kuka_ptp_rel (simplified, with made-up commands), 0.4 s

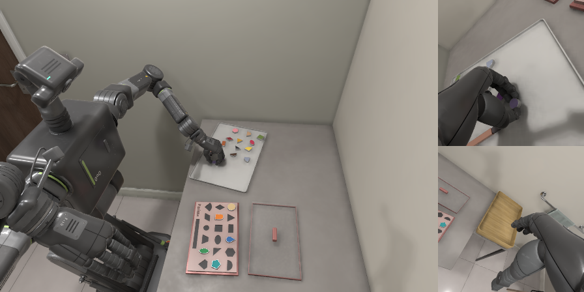R joints 126 74 -66 116 -81 110 -137, 312 -339 498, 0 0 -100, 100 0 0, 96, tips 15 -12 123, 21 106 124, 4 106 125, -13 107 122, -28 104 102. L joints 0 77 -33 124 23 -50 66, 349 352 19, 0 0 -100, -100 -7 0, 15, tips 15 -31 124, 24 -60 125, 6 -61 125, -10 -40 65, -21 -39 59. Torso joints 346. Base. Camera 590 -538 1019, -17 70 -70, 98 19 -4

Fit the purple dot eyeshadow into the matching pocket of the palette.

L: PTP_REL {A1 -0.14, A2 1.71, A3 0.66, A4 1.22, A5 0.88, A6 0.58, A7 0.53}
L: GRIP(0.0)
L: SET_middle({middle_x 0.0, middle_y 0.1, middle_z 0.2})
L: SET_ring({ring_x 0.0, ring_y 0.0, ring_z -2.2})
L: SET_little({little_x 0.9, little_y -1.1, little_z -1.2})
